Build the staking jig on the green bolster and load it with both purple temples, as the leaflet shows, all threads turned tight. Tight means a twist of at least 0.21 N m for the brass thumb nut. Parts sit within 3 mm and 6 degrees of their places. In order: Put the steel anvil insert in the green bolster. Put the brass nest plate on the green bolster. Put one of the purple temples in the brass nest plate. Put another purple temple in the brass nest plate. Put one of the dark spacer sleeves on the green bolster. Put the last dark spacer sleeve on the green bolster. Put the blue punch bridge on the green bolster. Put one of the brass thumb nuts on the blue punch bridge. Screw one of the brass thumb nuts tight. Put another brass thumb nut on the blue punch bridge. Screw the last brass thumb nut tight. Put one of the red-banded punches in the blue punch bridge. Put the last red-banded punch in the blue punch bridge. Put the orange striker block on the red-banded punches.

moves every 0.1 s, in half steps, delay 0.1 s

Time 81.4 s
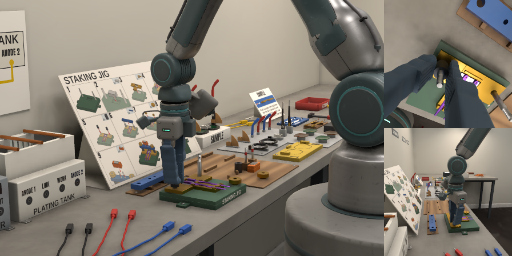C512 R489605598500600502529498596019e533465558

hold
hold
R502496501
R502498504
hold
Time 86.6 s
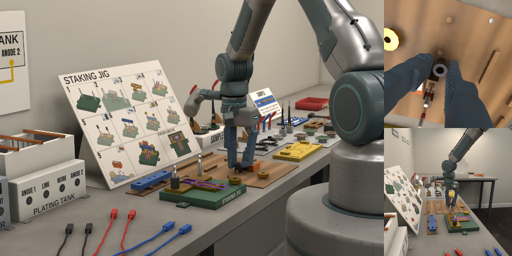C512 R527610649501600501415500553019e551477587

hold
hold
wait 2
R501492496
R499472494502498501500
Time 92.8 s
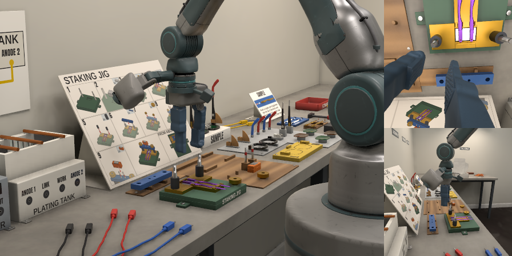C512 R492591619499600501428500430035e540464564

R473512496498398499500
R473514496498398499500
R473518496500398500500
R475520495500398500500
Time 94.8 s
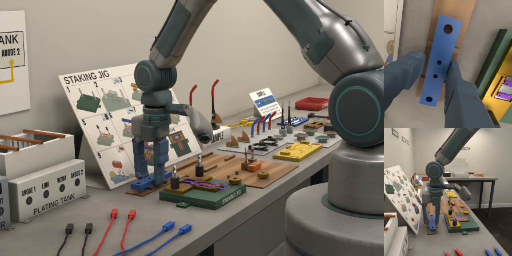C512 R478611618499600501585501447035e526477570

hold
hold
R501498498500500500465
R501498498
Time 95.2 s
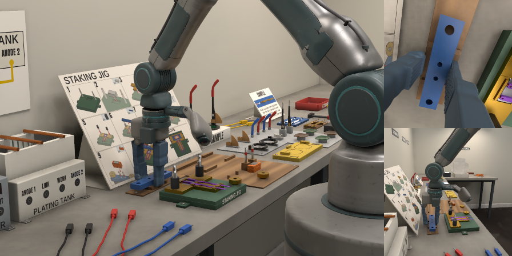C512 R478611618499600501585501447035e525478571

hold
hold
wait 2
R503492499
R504484498
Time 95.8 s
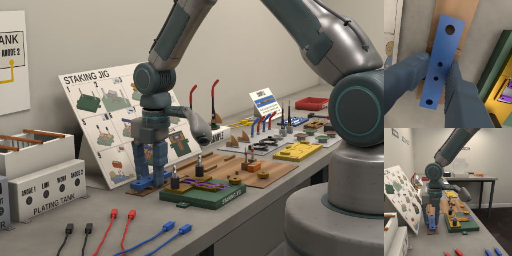C512 R477612618499600501585501447028e525478571

R511458495
R521434487
R542420473
R563424460
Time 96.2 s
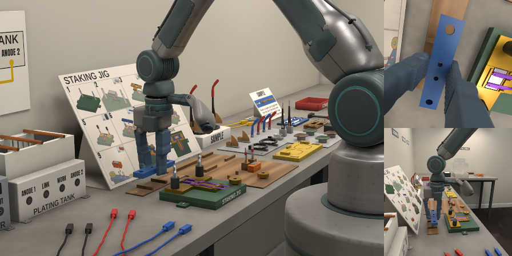C512 R480602617499600501585502447028e528473568

R576440455
R579458454
R563482463499498497500
R542498473
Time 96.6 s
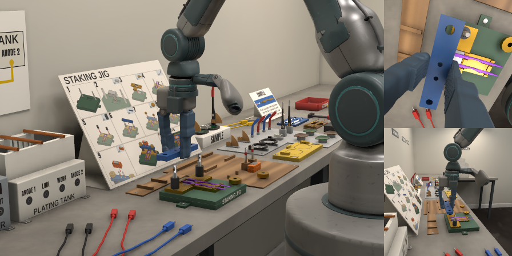C512 R495591608499600502585502447028e541461558

R521504487
hold
hold
hold
R502502497
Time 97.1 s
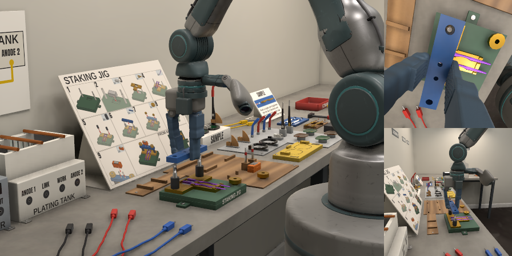C512 R499592605500600501585501448028e544459556

R502506497
R501510498
R500514500
R501522498
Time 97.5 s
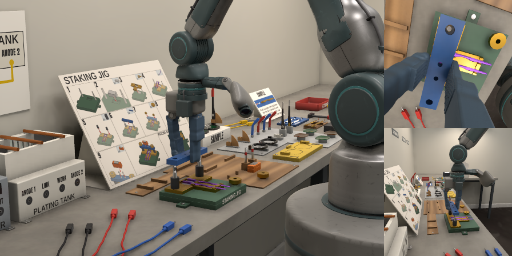C512 R499594605500600501585501448028e543460556

R503530499
R503530499
R503522499500500500510
R501510498500500500506
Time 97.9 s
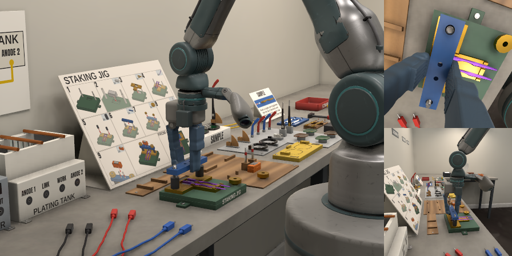C512 R499600605500600501585501448028e540462559

R501502498
hold
hold
R504498498
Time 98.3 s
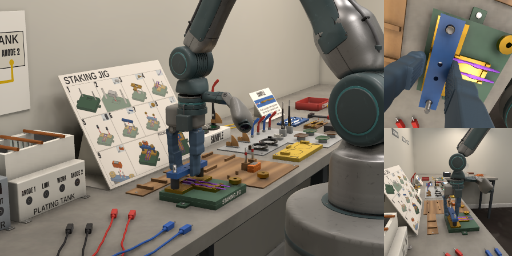C512 R499602605500600501585501448034e539463560

hold
R504498498
hold
hold
R501496498
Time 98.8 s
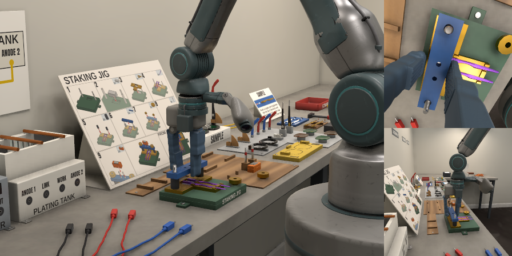C512 R499602605500600501585501448034e539463560

hold
R501486498
R501476498
R501462498
R507458497
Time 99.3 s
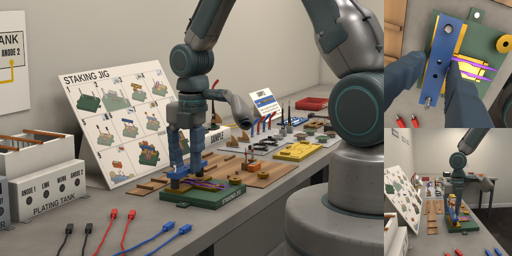C512 R499599605500600501585501448034e541462559

R527464499
R553480500498502499500
R579502501
R592518500497500498500
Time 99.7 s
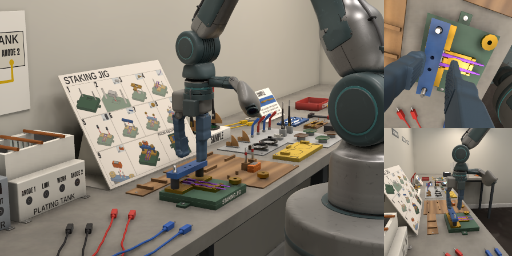C512 R504593605500600501585500447034e546458556

R592528500498500496500
R579532501498500496500
R556530499
R536524497499500497500
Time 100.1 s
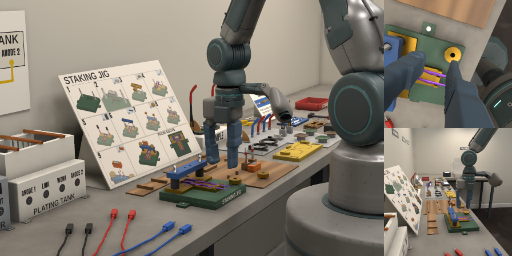C512 R522598605502600499585498447034e552457558

R517512497
R506502499
hold
hold
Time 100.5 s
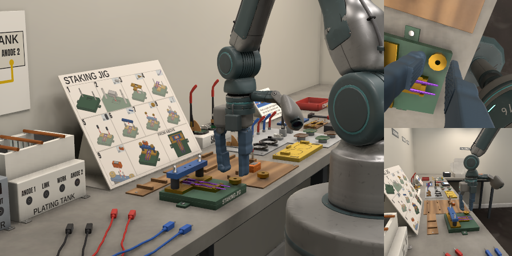C512 R527602605503600499585497447034e553458561

R500506500500502500500
R500516500
R501522498
R501520498
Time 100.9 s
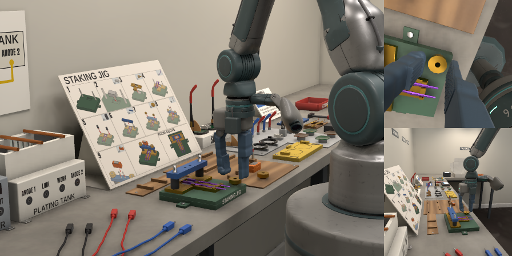C512 R527604605503600499584497447034e552459562

R500516500500500500500
R497512501
R497506501
hold
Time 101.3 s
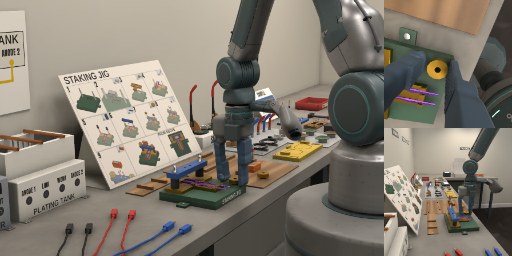C512 R527608606503600498584497447034e550461565

R501498498
R501498498500500500466
hold
hold
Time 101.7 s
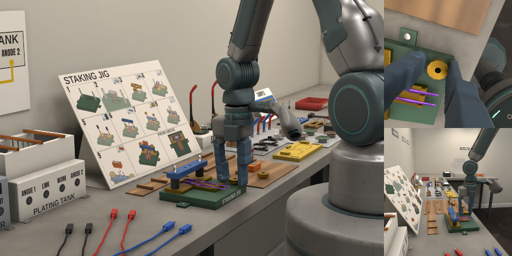C512 R527608606503600498584497447028e550462565

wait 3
R501494498
R500484500
R493460503500496500500
R482436509500488500500
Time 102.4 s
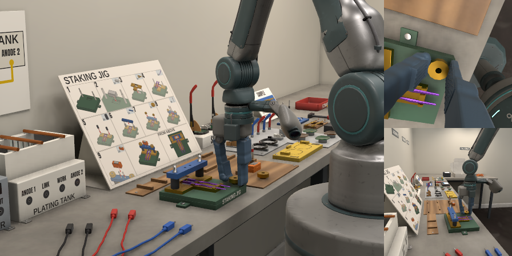C512 R527607606503600498584497447027e550461565

R461426522500476500500
R442432536500466500500
R431450545500460500500
R431468545499460502500
